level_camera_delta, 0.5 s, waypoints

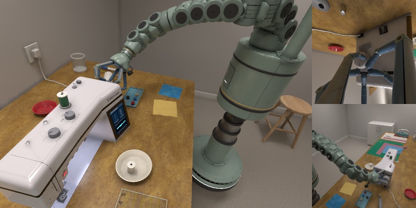R -199 457 631, -50 62 -61, 9 -66 -74, 9, tips 0 -1 192, 15 -5 133, 9 13 133, -9 13 133, -15 -5 133. Camera 1347, 7 62 78, 99 -11 0

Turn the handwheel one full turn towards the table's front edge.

R488512492501499501499t500504499i500500500m500501501r500500500l500500501
